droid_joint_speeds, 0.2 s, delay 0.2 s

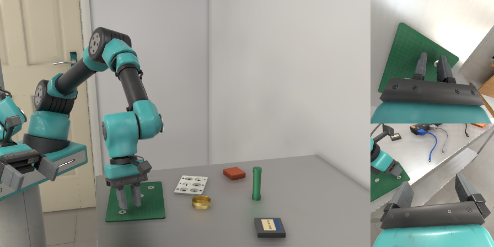R joints 2 23 137 4 -50 146, 572 -313 990, 94 3 -35, 10 -98 18, 94. L joints -22 62 70 156 -42 7, 703 -142 884, 23 -13 -97, -50 -86 0, 25. Camera 1354 -868 1375, -53 80 -28, 84 55 -2

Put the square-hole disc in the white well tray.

[0.00, 0.00, 0.00, 0.00, 0.00, 0.00, 0.00, -0.02, 0.03, -0.02, 0.00, 0.00, 0.00, 0.73]
